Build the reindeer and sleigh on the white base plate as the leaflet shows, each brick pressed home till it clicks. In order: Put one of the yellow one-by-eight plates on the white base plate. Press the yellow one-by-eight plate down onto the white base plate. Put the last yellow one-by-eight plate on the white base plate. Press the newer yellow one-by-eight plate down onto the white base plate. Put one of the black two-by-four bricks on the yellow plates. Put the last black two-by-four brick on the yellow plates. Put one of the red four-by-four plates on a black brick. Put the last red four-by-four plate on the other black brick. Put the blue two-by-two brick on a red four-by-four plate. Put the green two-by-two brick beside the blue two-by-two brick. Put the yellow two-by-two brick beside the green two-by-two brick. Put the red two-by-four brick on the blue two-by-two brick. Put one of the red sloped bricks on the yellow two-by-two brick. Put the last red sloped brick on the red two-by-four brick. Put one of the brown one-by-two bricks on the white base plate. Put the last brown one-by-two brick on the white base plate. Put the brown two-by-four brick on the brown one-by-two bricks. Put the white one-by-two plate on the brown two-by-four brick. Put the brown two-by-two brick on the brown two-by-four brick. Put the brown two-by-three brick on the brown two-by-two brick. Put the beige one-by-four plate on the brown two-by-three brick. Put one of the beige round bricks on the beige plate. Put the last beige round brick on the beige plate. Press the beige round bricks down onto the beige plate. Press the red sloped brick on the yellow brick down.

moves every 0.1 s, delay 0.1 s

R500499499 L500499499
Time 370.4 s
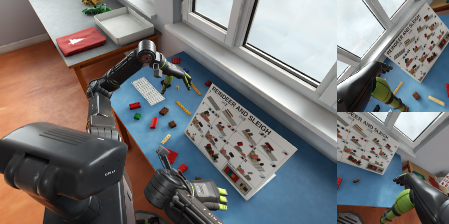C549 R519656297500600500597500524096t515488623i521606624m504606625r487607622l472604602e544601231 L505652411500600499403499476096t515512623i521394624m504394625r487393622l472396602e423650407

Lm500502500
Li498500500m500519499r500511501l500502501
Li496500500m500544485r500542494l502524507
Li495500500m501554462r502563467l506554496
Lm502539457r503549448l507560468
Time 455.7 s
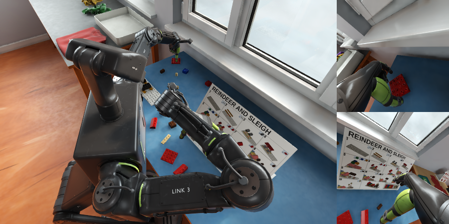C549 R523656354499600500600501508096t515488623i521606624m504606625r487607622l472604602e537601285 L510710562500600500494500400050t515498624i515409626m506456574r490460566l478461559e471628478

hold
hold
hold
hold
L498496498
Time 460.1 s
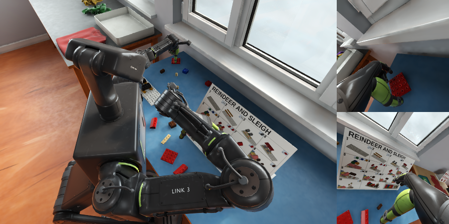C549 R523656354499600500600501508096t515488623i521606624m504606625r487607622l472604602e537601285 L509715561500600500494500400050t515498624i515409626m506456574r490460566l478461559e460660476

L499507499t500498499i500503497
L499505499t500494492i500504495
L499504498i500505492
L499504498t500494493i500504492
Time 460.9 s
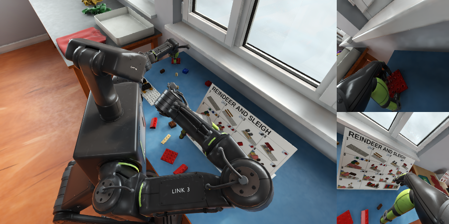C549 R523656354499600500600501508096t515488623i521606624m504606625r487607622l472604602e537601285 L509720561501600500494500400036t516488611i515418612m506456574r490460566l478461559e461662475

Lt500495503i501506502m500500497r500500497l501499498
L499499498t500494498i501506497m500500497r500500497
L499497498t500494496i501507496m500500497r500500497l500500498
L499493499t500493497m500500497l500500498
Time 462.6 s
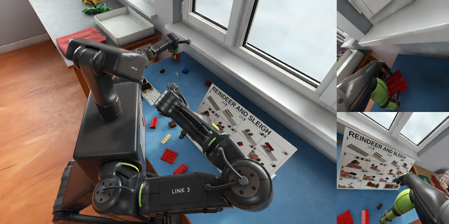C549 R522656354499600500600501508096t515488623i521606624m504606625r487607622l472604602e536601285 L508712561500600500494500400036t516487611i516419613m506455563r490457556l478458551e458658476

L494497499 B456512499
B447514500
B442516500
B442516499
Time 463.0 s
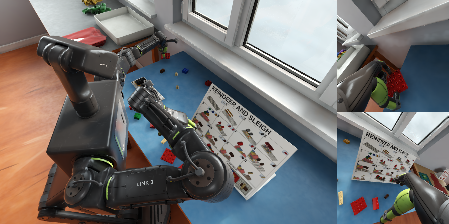C549 R500656358500600500600500508096t515488623i521606624m504606625r487607622l472604602e518601289 L486712565501600500494500400036t516487611i516419613m506455563r489457556l478458551e439658480

B445515499
B451513499
B460511499
B472508500
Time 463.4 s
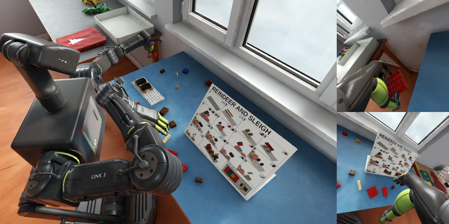C549 R477656362500600500600500508096t515488623i521606624m504606625r487607622l472604602e493601293 L463711569501600500493500400036t516487611i516419613m506455563r489457556l478458551e416658484

B486504500
hold
hold
hold
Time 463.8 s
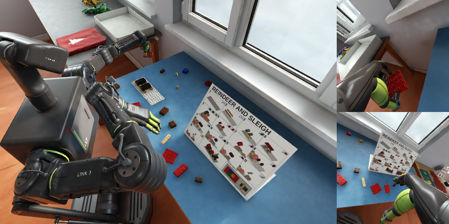C549 R472656363500600500600500508096t515488623i521606624m504606625r487607622l472604602e485601294 L459711570501600500493500400036t516487611i516419613m506455563r489457556l478458551e408658486

hold
hold
hold
hold
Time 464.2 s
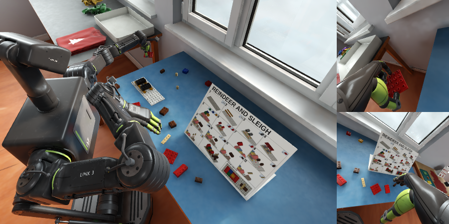C549 R472656364500600500600500508096t515488623i521606624m504606625r487607622l472604602e485601295 L458712570501600500493500400036t516487611i516419613m506455563r489457556l478458551e408658486

hold
L499493492500501500500
L499489484500504500500
L498490474500508500500e472510495
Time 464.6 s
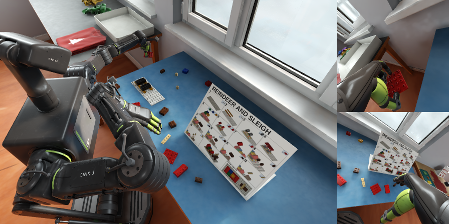C549 R472656364499600500600501508096t515488623i521606624m504606625r487607622l472604602e485601295 L459710569501600500492500400036t516487611i516419613m506455563r489457556l478458551e406658486

L496493466500511500500e469520490
L494495460500514500500
L494495457500516500500
L494496457500517500500
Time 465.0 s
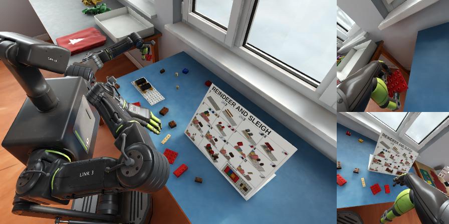C549 R472656363499600500600501508096t515488623i521606624m504606625r487607622l472604602e485601295 L457707554501600501474501403036t516487611i516418613m506455563r489457556l478458551e393665482

L495497457500518500500
L495497458500518500500
L495497459499518500500e475510485
L495498459499518500500e477507486
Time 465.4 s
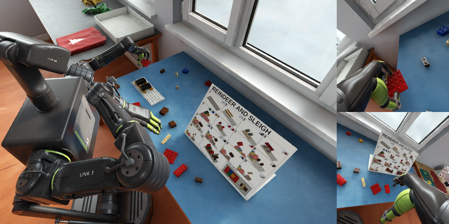C549 R472656363499600500600501508096t515488623i521606624m504606625r487607622l472604602e485601295 L455706536502600501450502413036t516487611i516419613m506455563r489457556l478458551e380673475

L496498458499518500500e478507485
L496497457499518500500e480506484
L496498457499517500500e481505484
L497499460499515500500e483504486
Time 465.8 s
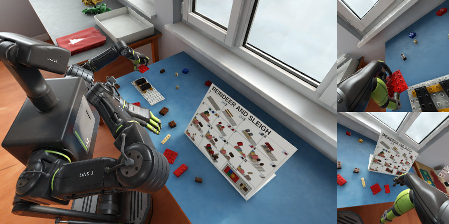C549 R472656363500600500600500508096t515488623i521606624m504606625r487607622l472604602e485601295 L452705518502600501429502429036t516487611i516419613m506455563r489457556l478458551e370676468

L497500464499513500500e485503488
L497501469499511500500
L498503475499508500500
L499505484
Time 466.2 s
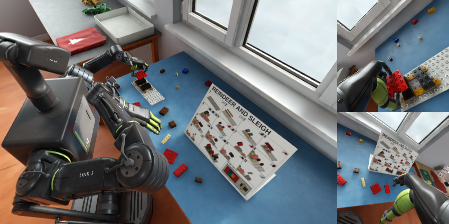C549 R472656363500600500600501508096t515488623i521606624m504606625r487607622l472604602e485601295 L451705504502600500418502443036t516487611i516419613m506455563r489457556l478458551e363677462

L500508491t502485497i501515496
L501505496500501500500
L501501499
hold
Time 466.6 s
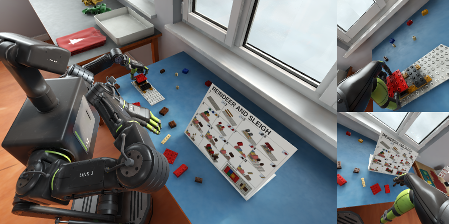C549 R472656363500600500600500508096t515488623i521606624m504606625r487607622l472604602e485601295 L451708501502600500416502445036t517487611i515419612m506455563r489457556l478458551e362678460

hold
L500499499
hold
hold
L501500500
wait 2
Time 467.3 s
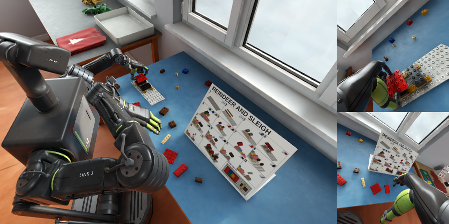C549 R472656363500600500600500508096t515488623i521606624m504606625r487607622l472604602e485601295 L451708501502600499416502445036t517487611i515419612m506455563r489457556l478458551e362678460

Lt499485496
hold
L500500499
L498502498500501501500
L498503497
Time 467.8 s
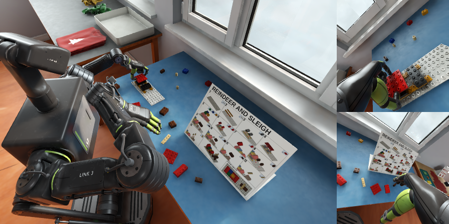C549 R472656363500600500600500508096t515488623i521606624m504606625r487607622l472604602e485601295 L451708501502600499416502445036t516487611i515418612m506455563r489457556l478458551e362678460

L499503498500501501500
L500503499
L500503499
L501503499
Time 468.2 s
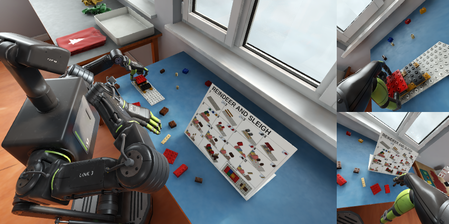C549 R472656363500600500600500508096t515488623i521606624m504606625r487607622l472604602e485601295 L450710500501600499416500446036t516487611i515418612m506455563r489457556l478458551e361678459

L501503499
L500505499
L500507499
L500510499
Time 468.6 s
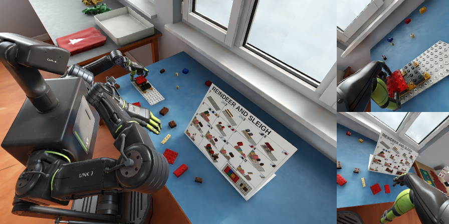C549 R472656363500600500600500508096t515488623i521606624m504606625r487607622l472604602e485601295 L450711500501600500416501446036t516487610i515418612m506455563r489457556l478458551e361679459

L500512500
L501514500
L501516499
L500516500
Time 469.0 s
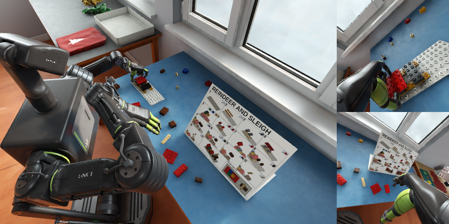C549 R471656363500600500600500508096t515488623i521606624m504606625r487607622l472604602e485601295 L450712500502600500416502447036t516487610i515418611m506455563r489457556l478458551e361679458

hold
L502501501500500500500
hold
hold
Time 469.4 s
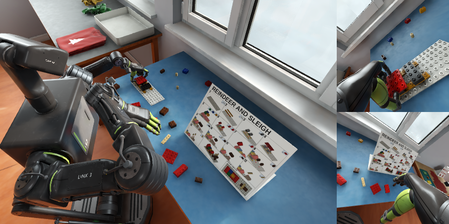C549 R471656363500600500600500508096t515488623i521606624m504606625r487607622l472604602e485601295 L450712500502600501416502446036t516487610i515418611m506455563r489457556l478458551e361679458

hold
hold
L500501499
hold
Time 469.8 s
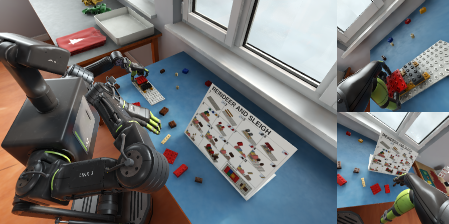C549 R472656363500600500600500508096t515488623i521606624m504606625r487607622l472604602e485601295 L451712501503600501415503447036t516487610i515418612m506455563r489457556l478458551e362680458

R501499498 L500500499
R504497491500498500500e496494487 L500500500499500502500
R507495483500496500500e491489473 L500499500498499502500t500489499i501513498
R511492475500495500500e490495461 L500499500499499502500t500496500i500504500
R513490469500493500500 Lt500501501i500499502
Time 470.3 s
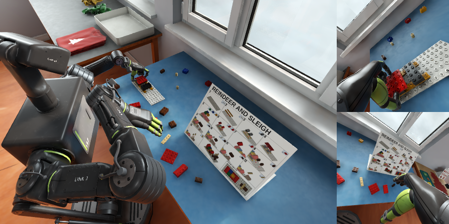C549 R474654359500600500599500512096t515488623i521606624m504606625r487607622l472604602e483599289 L451712501501600499416501446036t516487611i515418612m506455563r489457556l478458551e362679459

R515488463500490500500 L500493499t500502504i500496505
R517487459500488500500 L501486497t499505508i500494508
R519486456500488500500 L504480491500501500500t500505509i500495508m500501505r500502503l501502502
R519486454500487500500 L508479482500502500500t500504506m500500506r501503504l500501503
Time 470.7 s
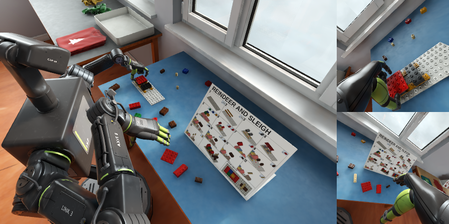C549 R481649343500600500596500527096t515488623i521606624m504606625r487607622l472604602e477604264 L451708500500600499416500446043t515491617i515412619m506455563r489457556l478458551e362678460

R519486454500486500500 L513484470500505500500t500505505i500497505m500500506r500502507l501502505
R519487455500486500500 L517491461500507500500t500504504m500500505l500500504
R518487457500487500500 L519497455500509500500m500501505r500500504l500500502
R517487459499488500500 L520500452499510501500l500500502
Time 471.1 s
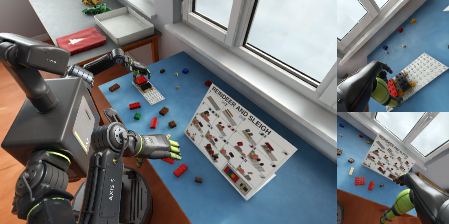C549 R489643324500600501589500546096t515488623i521606624m504606625r487607622l472604602e461616240 L457702486500600499412500453050t515497624i515408625m506456571r490460563l478460557e364677463

R516489464499490500500 L520501452499511500500r500500502e512497510
R514490469500491500500 L521501453500511500500
R512492473500493500500 L521501453500511500500l501500501
R510493477500495500500 L520501452499512500500
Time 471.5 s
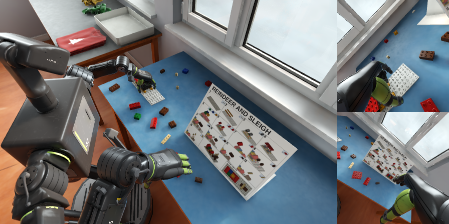C549 R495638309500600501581500559096t515488623i521606624m504606625r487607622l472604602e449622231 L466703466500600500405500468050t515497625i515408625m506456574r490460566l478460558e370676467

R508494483500496500500 L519501452499512500500
R506496487499497500500 L520501452500512500500l500501501
R503498493 L519501451500512500500
R501499498 L517501452499512500500
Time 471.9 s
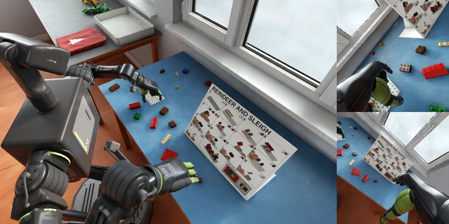C549 R498636302500600500578500563096t515488623i521606624m504606625r487607622l472604602e446624229 L475704445499600500401499486050t515497625i515408625m506456574r490460566l479461559e383675475

L515501452499512500500
L514500451499513499500e544520492
Re498498499 L513500450499513499500
L512501449499512500500
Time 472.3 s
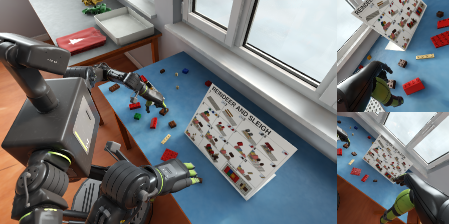C549 R498636302500600500578500563096t515488623i521606624m504606625r487607622l472604602e445624229 L481704423500600500400500505050t515497625i515408625m506456574r490460566l478461559e402677477

L512501450500512500500
L512501450500512500500
L512500450499511500500
R500499500 L512500450499511500500
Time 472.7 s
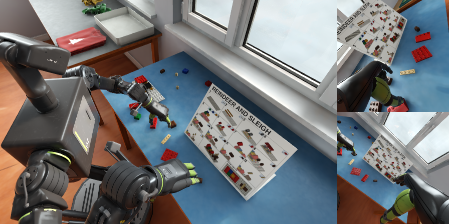C549 R498636302500600500578500563096t515488623i521606624m504606625r487607622l472604602e445624229 L487705401499600500403499523050t515497625i515408625m506456574r490460566l478461559e422690464

L511501453500510500500
L511501456500509500500
L510500460499508499500
L508501465499507499500
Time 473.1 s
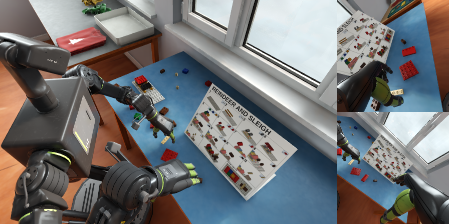C549 R499636301500600500578500563096t515488623i521606624m504606625r487607622l472604602e445624229 L492705380499600500407499537050t515497625i515408625m506456574r490460566l478461559e437696449

L506503472499505500500
L505504477499504500500
L503506485
L501508492
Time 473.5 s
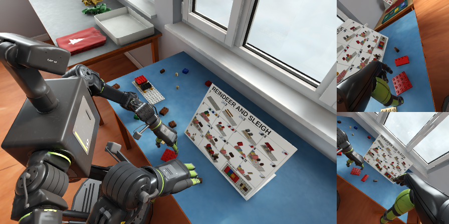C549 R499636301500600500578500563096t515488623i521606624m504606625r487607622l472604602e445624229 L495707368499600500410499544050t515497625i515408625m506456574r490460566l478461559e444697439

L500506498
hold
hold
L499499501
hold
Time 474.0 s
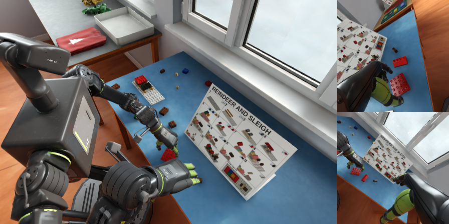C549 R499636301500600500578500563096t515488623i521606624m504606625r487607622l472604602e445624229 L495709367499600500410500544050t515497625i515408625m506456574r490460566l478461559e443698437

hold
R499498502 L499499502
R499498503 L499499503
hold
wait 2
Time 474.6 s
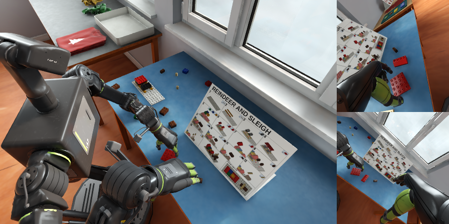C549 R499636302500600500578500563096t515488623i521606624m504606625r487607622l472604602e446623229 L495709367499600500410500544050t515497625i515408625m506456574r490460566l478461559e443698438

L501505500
L503511500500501500500
L503515501
L503515501500501499500
